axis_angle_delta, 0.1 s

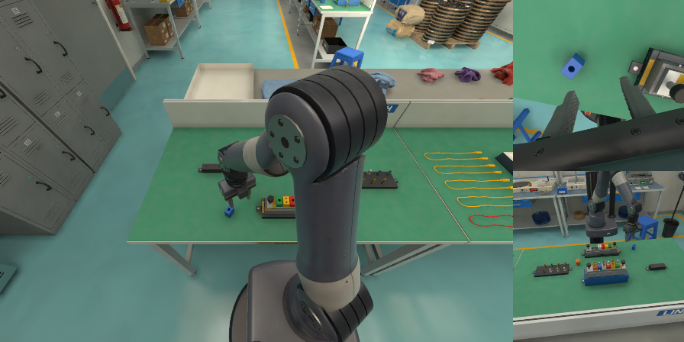R 366 214 106, 0 0 -100, 51 -86 0, 56. Base. Head 0 52. Camera 16 154 713, 62 0 -78, 0 -100 0

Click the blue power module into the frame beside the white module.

position: -0.3 3.0 -1.0; rotation: 0.01 0.02 1.00 18.3
base: 0.0 0.0 0.0
